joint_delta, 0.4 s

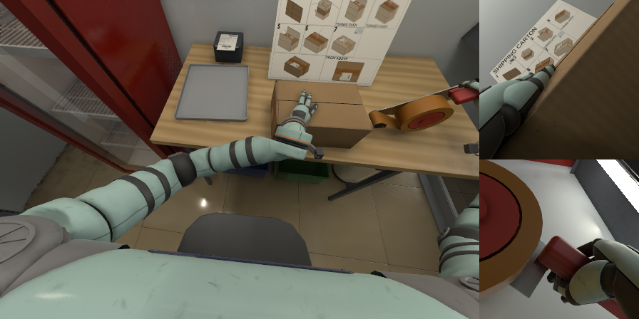R joints 21 46 37 68 136 -69 -90, 555 -571 157, 93 2 -37, 28 61 74, 0, tips 16 55 90, 20 50 102, 5 31 81. L joints 54 1 -56 97 14 -98 91, 490 -145 55, 45 -13 -89, -86 23 -46, 26, tips 48 -87 63, 23 -121 81, 4 -129 85. Torso joints 229. Base. Camera 134 4 471, 43 5 -90, 9 -100 -1

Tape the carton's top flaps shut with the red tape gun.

R481479495549458548499500t510515484i497485493m502492486 L499501496495501502498497t502501500i501504505m499505505 B500500500
